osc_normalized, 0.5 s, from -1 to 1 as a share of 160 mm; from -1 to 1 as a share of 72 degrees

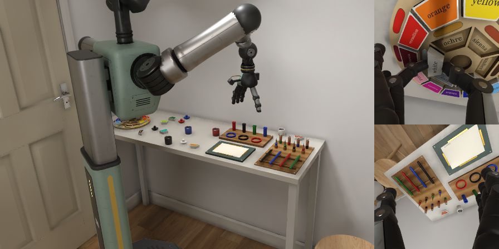R 522 -156 274, 0 0 -100, 0 100 0, 126, tips 0 -75 145, 23 74 147, 0 74 147, -23 74 147. L 273 648 31, 2 24 -97, -89 -45 -13, 18, tips 0 16 142, 23 -82 143, 0 -19 146, -23 -83 143. Base. Camera -399 -1347 797, 43 82 -38, 88 -48 -6

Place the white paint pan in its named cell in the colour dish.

[0.000, 0.000, 0.000, 0.000, 0.000, 0.000, -1.00, 0.000, 0.000, 0.000, 0.000, 0.000, 0.000, 0.000, 0.000, 0.000, 0.000, 0.000, 0.000, 0.002, -0.001, -0.009, 0.000, 0.000, 0.000, 0.67, 0.000, 0.014, -0.003, 0.000, 0.000, 0.000, 0.000, -0.079, 0.025, 0.000, 0.000, 0.000, 0.000, 0.000, 0.000]
